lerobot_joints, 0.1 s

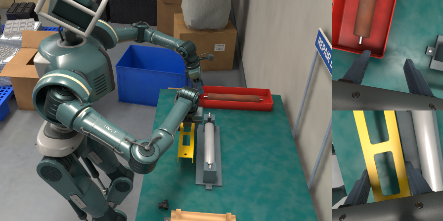R joints 68 25 -74 99 -102 81 -21, 443 -1 928, 0 33 -94, 100 0 0, 56. L joints 56 62 -60 108 -119 79 42, 497 314 921, 35 1 -94, 0 -100 -1, 58. Torso joints 410. Base. Camera 450 -1125 1827, -7 81 -59, 100 8 0
{"right_j1.pos": 68.3, "right_j2.pos": 24.8, "right_j3.pos": -73.9, "right_j4.pos": 98.7, "right_j5.pos": -102.1, "right_j6.pos": 80.8, "right_j7.pos": -20.6, "right_grip.pos": 51, "left_j1.pos": 55.5, "left_j2.pos": 62.3, "left_j3.pos": -60.0, "left_j4.pos": 108.3, "left_j5.pos": -119.0, "left_j6.pos": 78.9, "left_j7.pos": 42.5, "left_grip.pos": 53, "t1.pos": 410.0, "forward.pos": 0.0, "left.pos": 0.0, "turn_left.pos": 0.0}

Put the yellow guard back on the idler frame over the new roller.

{"right_j1.pos": 70.9, "right_j2.pos": 21.5, "right_j3.pos": -72.6, "right_j4.pos": 87.4, "right_j5.pos": -99.3, "right_j6.pos": 81.5, "right_j7.pos": -28.2, "right_grip.pos": 42, "left_j1.pos": 55.5, "left_j2.pos": 62.4, "left_j3.pos": -60.0, "left_j4.pos": 108.3, "left_j5.pos": -119.0, "left_j6.pos": 78.9, "left_j7.pos": 42.5, "left_grip.pos": 53, "t1.pos": 410.0, "forward.pos": 0.0, "left.pos": -0.1, "turn_left.pos": 0.0}
